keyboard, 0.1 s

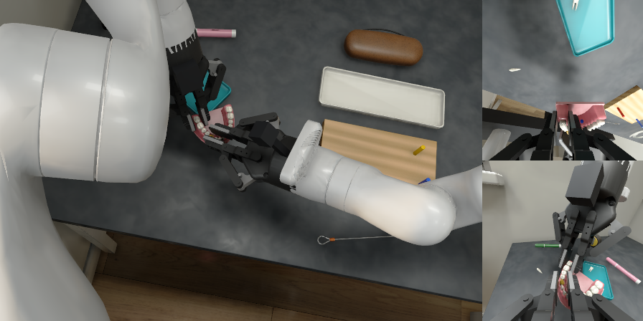R 26 654 261, -81 37 45, 45 -9 89, 13. L -16 654 301, 25 89 -39, 89 -5 45, 15. Camera 794, 8 94 33, 100 -9 0

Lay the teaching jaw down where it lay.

R> a1 x13 L> x15
